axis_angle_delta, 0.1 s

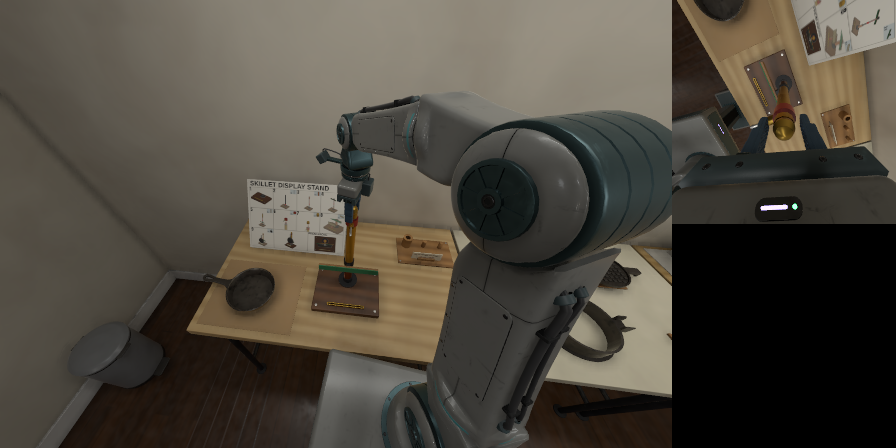R 456 223 373, 0 0 -100, 98 -18 0, 44. Base. Camera 3 168 791, 68 15 -71, 22 -98 0

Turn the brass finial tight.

position: 0.0 -0.1 0.0; rotation: 0.00 0.00 1.00 6.0
base: 0.0 0.0 0.0
